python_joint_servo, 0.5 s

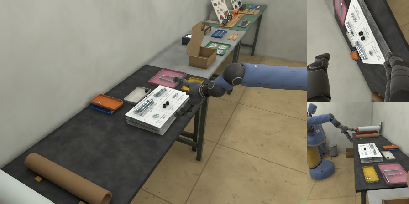R joints 119 63 -106 114 -58 -29 -23, 905 -419 207, 83 -6 -55, -49 38 -79, 152, tips 0 -92 177, 15 91 178, -15 91 178. Torso joints 456. Base. Camera 233 411 881, 60 -58 -55, -71 -70 -2
arm.servo_j([2.078, 1.107, -1.855, 1.983, -1.010, -0.514, -0.402])
arm.gripper.move(0.152)
arm.move_thumb(0.000, -0.092, 0.177)
arm.move_index(0.015, 0.091, 0.178)
arm.move_middle(-0.015, 0.091, 0.178)
torso.move(0.456)
base.move(0.000, 0.000, 0.000)

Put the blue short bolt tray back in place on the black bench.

arm.servo_j([2.145, 0.849, -1.904, 1.796, -1.303, -0.270, 0.066])
torso.move(0.457)
